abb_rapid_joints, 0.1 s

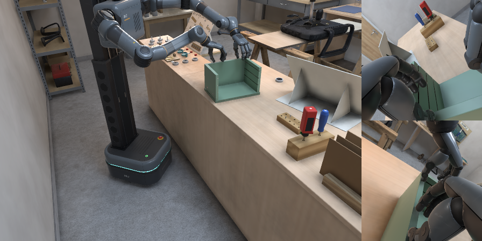R joints 53 20 -60 90 27 -61 45, 615 113 196, 12 8 -99, 84 52 14, 30, tips 19 24 124, 26 70 124, 6 70 124, -15 71 121. L joints 77 55 -87 73 103 -27 -11, 740 185 197, 12 -8 -99, -77 62 -15, 42, tips 17 -20 124, 26 -79 125, 6 -79 124, -15 -79 121. Torso joints 686. Base. Camera 1068 -1477 814, -35 77 -54, 92 38 -6
T_ROB_R: MoveAbsJ [53.5,20.4,-59.7,89.6,26.9,-61.0,44.6], vmax, fine, tool0;
T_ROB_R: g_MoveTo 29.7;
T_ROB_R: Set_thumb [19.1,24.1,123.8];
T_ROB_R: Set_index [25.7,70.3,124.4];
T_ROB_R: Set_middle [5.6,70.3,124.3];
T_ROB_R: Set_ring [-14.7,70.6,121.2];
T_ROB_L: MoveAbsJ [76.7,54.6,-86.9,73.3,103.3,-27.4,-10.8], vmax, fine, tool0;
T_ROB_L: g_MoveTo 42.2;
T_ROB_L: Set_thumb [16.7,-20.3,123.8];
T_ROB_L: Set_index [26.5,-78.8,124.8];
T_ROB_L: Set_middle [5.6,-79.1,124.3];
T_ROB_L: Set_ring [-15.5,-79.1,121.4];
Set_torso [686.4];
Set_base [0.0,0.0,0.0];

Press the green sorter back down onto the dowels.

T_ROB_R: MoveAbsJ [52.7,20.4,-60.0,89.4,26.1,-60.7,45.0], vmax, fine, tool0;
T_ROB_R: g_MoveTo 53.5;
T_ROB_R: Set_thumb [21.3,-0.2,123.6];
T_ROB_R: Set_index [25.5,70.4,124.4];
T_ROB_R: Set_middle [5.6,70.6,124.3];
T_ROB_R: Set_ring [-15.0,70.5,121.2];
T_ROB_L: MoveAbsJ [75.4,54.8,-86.7,73.8,103.4,-26.5,-11.4], vmax, fine, tool0;
T_ROB_L: g_MoveTo 76.0;
T_ROB_L: Set_thumb [20.7,9.7,121.8];
T_ROB_L: Set_index [26.7,-83.7,124.7];
T_ROB_L: Set_middle [5.6,-83.9,124.2];
T_ROB_L: Set_ring [-15.7,-83.9,121.3];
Set_torso [684.6];
Set_base [0.1,0.0,0.0];
